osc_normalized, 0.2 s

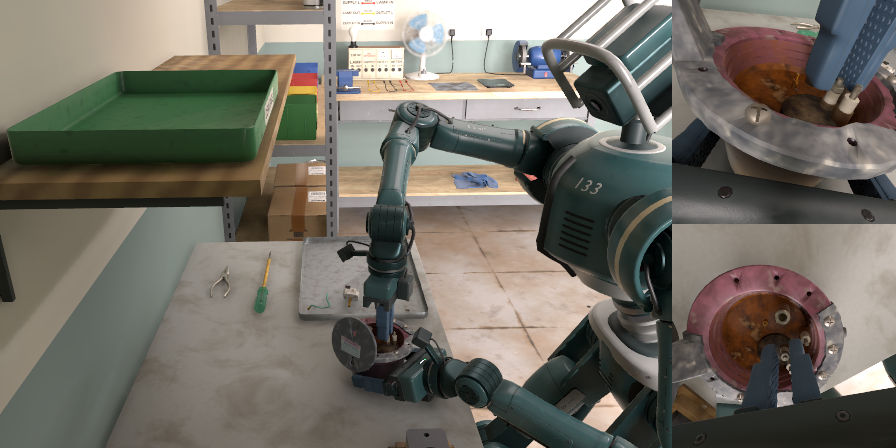R 436 24 94, 0 0 -100, -42 -91 0, 12. L 450 35 24, 70 -65 -29, -68 -74 2, 99. Base. Camera 568 956 703, -4 -92 -39, -100 5 -1

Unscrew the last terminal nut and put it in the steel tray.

[-0.001, 0.002, 0.002, 0.000, 0.000, 0.000, 0.77, 0.000, 0.000, 0.000, 0.000, 0.000, 0.000, -0.62, 0.000, 0.000, 0.000]
